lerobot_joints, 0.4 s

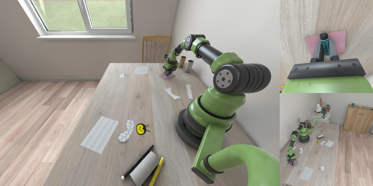R joints 47 80 46 -8 52 138, 326 -327 19, 15 -6 -99, -38 -92 0, 19. Camera 55 318 412, 49 -55 -68, -75 -66 0
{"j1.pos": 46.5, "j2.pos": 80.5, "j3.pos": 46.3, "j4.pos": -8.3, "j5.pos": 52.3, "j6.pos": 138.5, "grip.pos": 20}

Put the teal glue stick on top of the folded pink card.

{"j1.pos": 46.5, "j2.pos": 80.4, "j3.pos": 46.3, "j4.pos": -8.3, "j5.pos": 52.3, "j6.pos": 138.5, "grip.pos": 36}
